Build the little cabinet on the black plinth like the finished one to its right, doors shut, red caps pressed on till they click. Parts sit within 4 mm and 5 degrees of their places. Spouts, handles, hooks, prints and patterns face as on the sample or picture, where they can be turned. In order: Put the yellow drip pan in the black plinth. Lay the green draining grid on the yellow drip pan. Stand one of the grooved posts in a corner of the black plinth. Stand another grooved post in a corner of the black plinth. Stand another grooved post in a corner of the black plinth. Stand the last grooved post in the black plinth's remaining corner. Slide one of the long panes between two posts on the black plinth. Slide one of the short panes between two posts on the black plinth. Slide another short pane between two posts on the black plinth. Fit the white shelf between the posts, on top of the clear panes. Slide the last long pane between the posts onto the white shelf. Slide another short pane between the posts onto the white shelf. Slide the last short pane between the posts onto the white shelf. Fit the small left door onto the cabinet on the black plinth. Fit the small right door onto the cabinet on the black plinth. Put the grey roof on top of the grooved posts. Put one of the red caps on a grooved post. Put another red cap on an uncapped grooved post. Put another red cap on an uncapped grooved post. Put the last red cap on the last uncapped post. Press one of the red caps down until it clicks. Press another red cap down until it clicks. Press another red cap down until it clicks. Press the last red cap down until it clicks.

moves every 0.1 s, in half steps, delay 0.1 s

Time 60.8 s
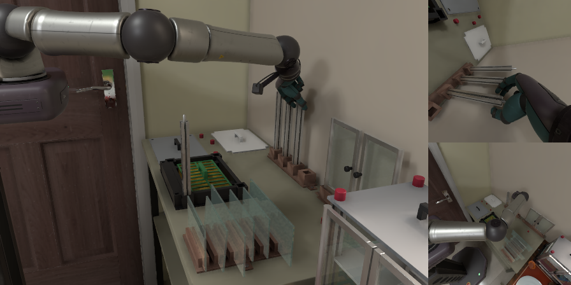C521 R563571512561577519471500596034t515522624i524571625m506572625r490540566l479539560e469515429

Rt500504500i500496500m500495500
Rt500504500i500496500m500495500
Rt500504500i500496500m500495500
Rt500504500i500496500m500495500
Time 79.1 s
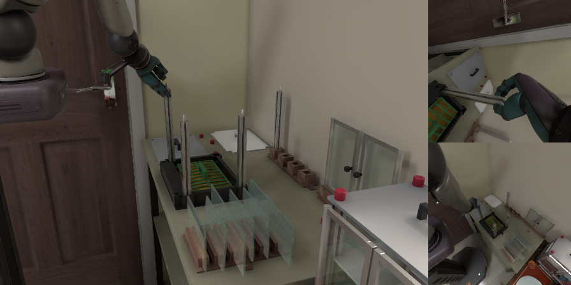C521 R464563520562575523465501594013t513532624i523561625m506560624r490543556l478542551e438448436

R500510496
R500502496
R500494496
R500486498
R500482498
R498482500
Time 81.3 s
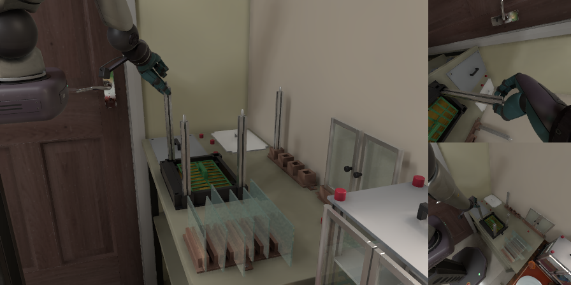C521 R464561520561577520467501594014t514532624i523561625m506561625r490543556l478542551e435445437

R498510498502502502500
R498516498
R496520498
R496522498
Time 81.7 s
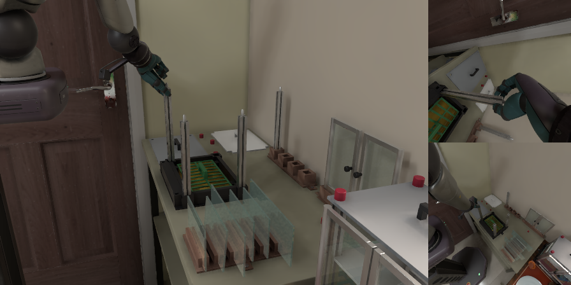C521 R464563520560577520468500595014t514532624i523561625m506561625r490543556l478542551e437446437

R498520498
R498518498
R498514498
R498510498
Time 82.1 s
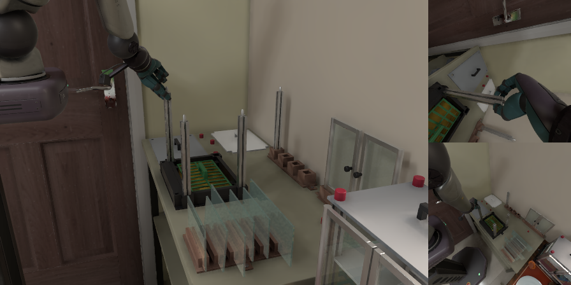C521 R464566520560577520468500595014t513532624i523561625m506561625r490543556l478542551e440448439

hold
hold
hold
R500500498501500506500t499516495i500493498m500491497
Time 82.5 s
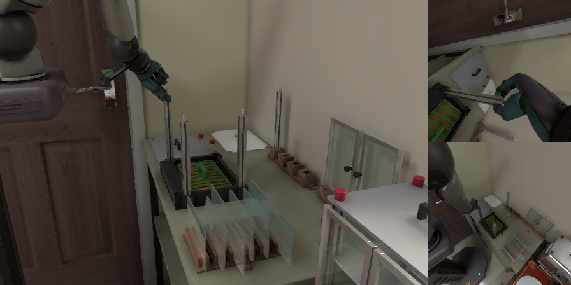C521 R463567520560577520468500595014t513532624i523561625m506561625r490543556l478542551e441449439

R500500498499500512500t499513496i500495498m500493497
R502500498500500524500t499510497i500496499m500494498
R504500498499500534500t499509497i499497499m500495498
R506500497498500542500t499508498
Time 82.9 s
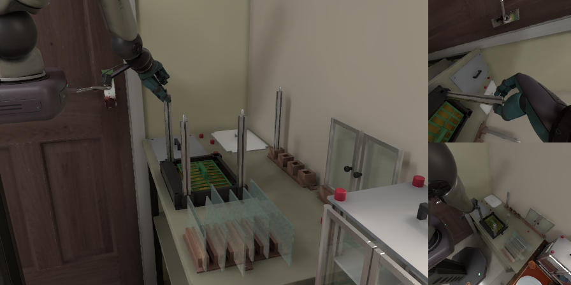C521 R463567520554581521468497595014t513532624i524561625m506561625r490543556l478542551e441450436

R510500497497500549500t499507498i500498499
R512500497497500551500t500506499m500496499
R512500497497498553500i500498500r500500501e533636402
R510500497497498555500t501506499r500499501l501500501e532626431
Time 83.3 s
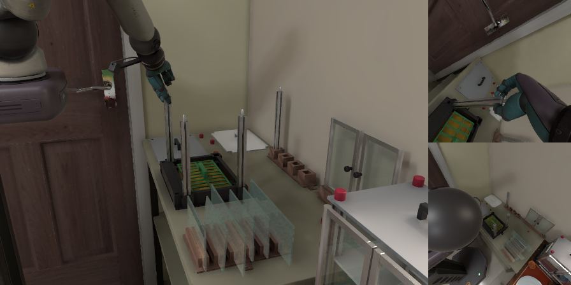C521 R464567520532593519469491595015t512531624i524562625m507561625r490543556l478542551e445465418

R508504499499496554500r500499502e532614455
R506512499499496550500l501499501e534602477
R504522500500496542500e531586489
R502536500499496530500
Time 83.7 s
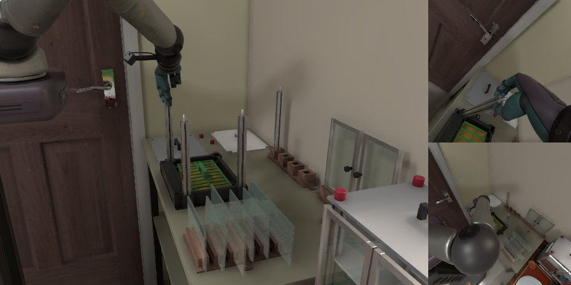C521 R465568520505598518471484594015t512531624i523562625m507561625r490542558l479541552e450483409

R500546500t501505499l500500501
R498550498t502505499
R498552496t503505499i500498499m499496499r500500501
R498556498i500498499
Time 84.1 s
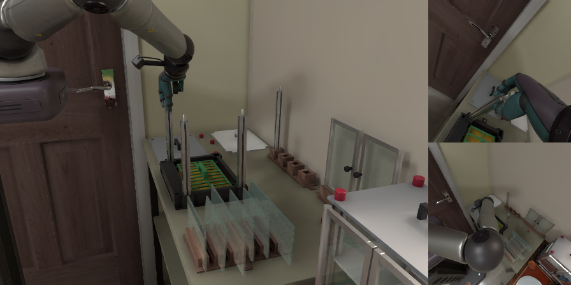C521 R465573520496598518472481594015t512533624i524562625m507562625r490542558l478541553e454492409

R500554500
R498554500
R498554500
R498552498
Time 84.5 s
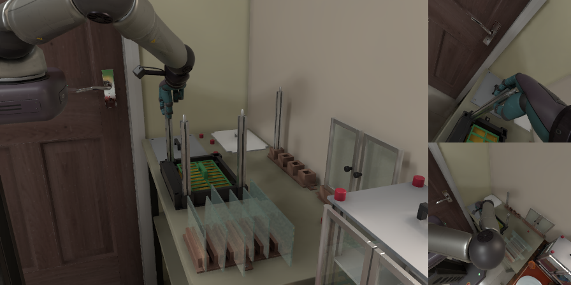C521 R464580520495598518472481594014t513534623i524563625m506563625r490542559l478541553e456496410

R500548498
R500538498
hold
hold
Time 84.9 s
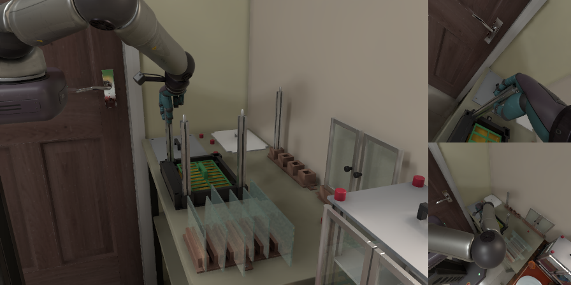C521 R465583520495598519472481594014t513534623i524563625m506563625r490542559l478541553e456498410

hold
Rt501501500i500498500m500497500
Rt500499500i500499500m500499500
Rt500498500i500502500m500502500
Rt500495501i500504500m500504500
Rt500492501i500507500m500507500r500499502l500500501
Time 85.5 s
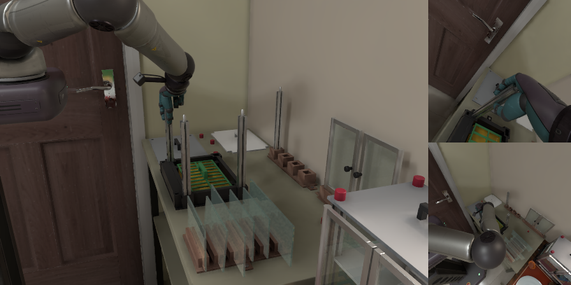C521 R465583520495598519472480594018t513533623i524566625m506566625r490542559l478541553e456499410

R498524500t501492501i499506500m500506500r500499504l501498503
Rt501494501i499504500r500499505l500498503
Rt501496501i499502500m500501500r500499504l500498503
Rm500499500l500500502
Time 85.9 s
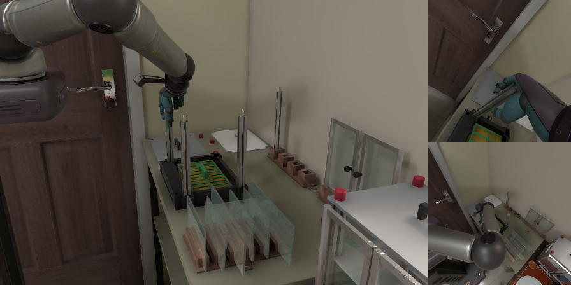C521 R465583520495598520472480594034t514524624i524573626m506572625r490541563l479539556e456500409

Rt501499500m500499500r500500502l501500502
R498516500
R498504500i500499500l500500502
R498476500
R498440502i500498499
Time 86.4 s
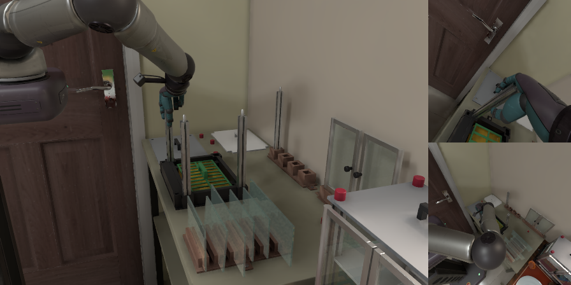C521 R465583520495598519472480594035t515522624i523573626m506571625r490541566l479539559e456499409

R498400502i500499500
R498368500
R502364500
R514376503500500498500
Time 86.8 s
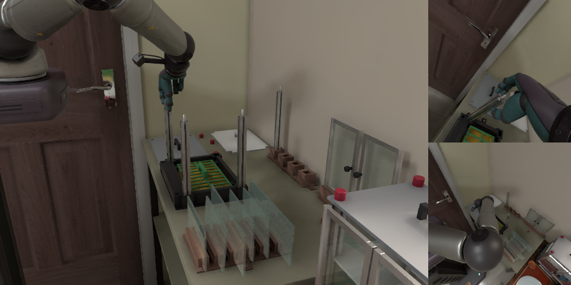C521 R465568520495598518472481594034t515522624i523572625m506571625r490541566l478539560e453490409

R539404510501502492500e484460504
R570438519500502484500e506480520
R599470527500504478500
R620490535501504472500
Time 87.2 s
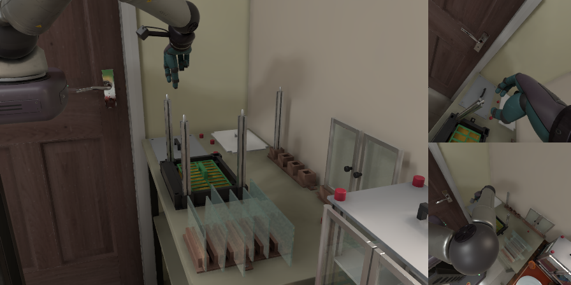C521 R472554522500598518472483594034t515522624i523572625m506571625r490541566l478539560e450482409

R632498538501504468500
R636502539501504464500
R638502537501504464500
R638502537501504464500
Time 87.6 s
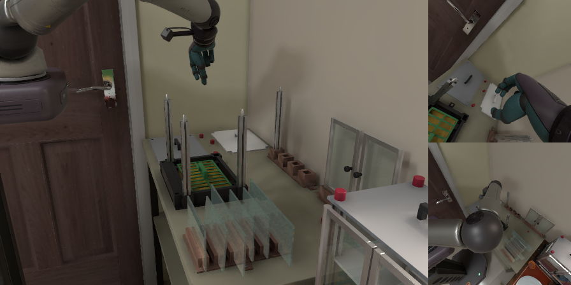C521 R493553528517597518471487595034t515522624i523572625m506571625r490541566l478539560e456483416

R638504537501504464500
R638504539503504464500
R638504539503504464500
R640504539502502462500e540546560
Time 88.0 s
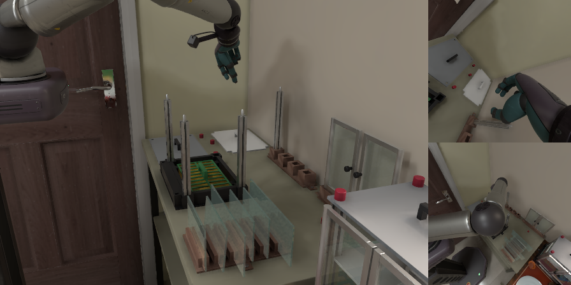C521 R516554534535592518471492595034t515522624i523572625m506571625r490541566l478539560e462486426

R638504537500502462500e540554564
R636504535501502464500e539556569
R626512534501502468500e535560569
R607526528502502474500
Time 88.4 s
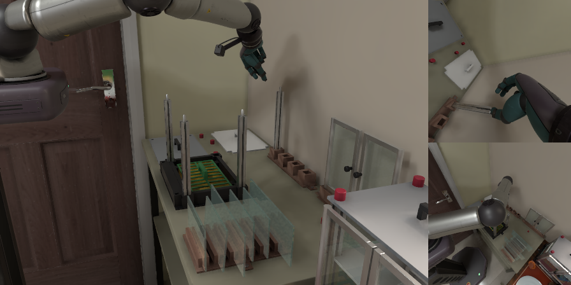C521 R539554540553583519471497596034t515522624i523572625m506571625r490541566l478539560e468493436

R576540521500500480500
R545544512
R521536506
R506522501
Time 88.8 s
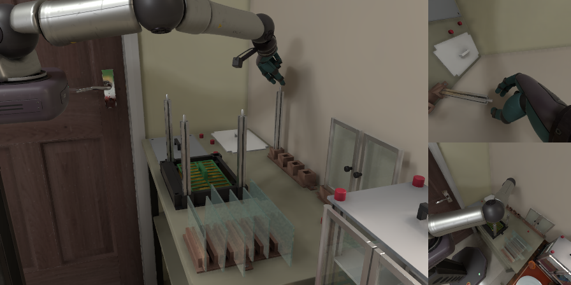C521 R552560544561577519471500596034t515522624i523572625m506571625r490541566l478539560e472502444

R500510500
hold
hold
hold
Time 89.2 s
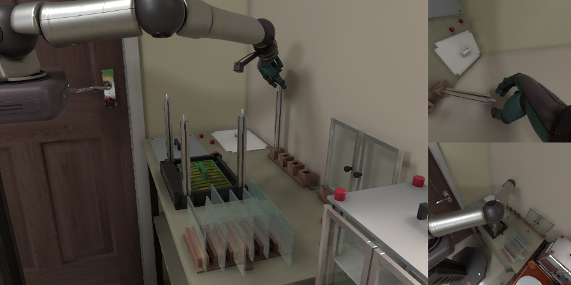C521 R553562544561577519471500596034t515522624i523572625m506571625r490541566l478539560e472504445

R498506498
R498516498
R498532498
R500540500
R500540500
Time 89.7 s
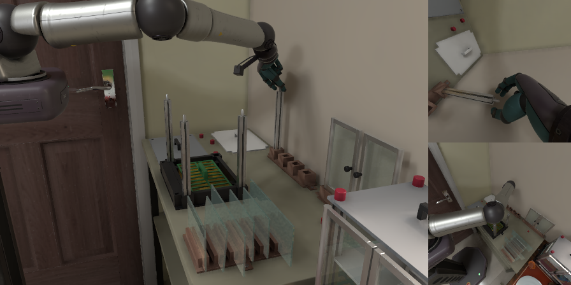C521 R553565544561577519471500596034t515522624i523572625m506571625r490541566l478539560e473506445

R500534500
R498522498
hold
hold
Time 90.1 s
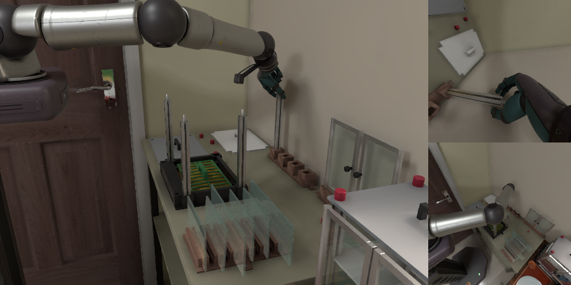C521 R553570544561577519471500596034t515522624i523572625m506571625r490541566l478539560e473509446

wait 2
Rt500505500i500495500m500495500
hold
Rt500505500i500494500m500495500
Rt500504500i500494500m500495500
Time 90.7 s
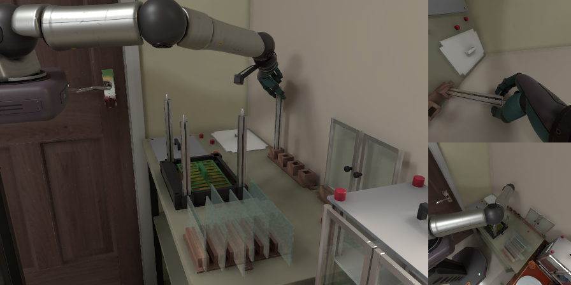C521 R553571544561577519471500596027t515526624i523568626m506568625r490541566l478539560e473510446

Rt500504500i500494500m500495500
Rt500504500i500494500m500495500
Rt500504500i500494500m500495500
Rt500501500i500498500m500499500
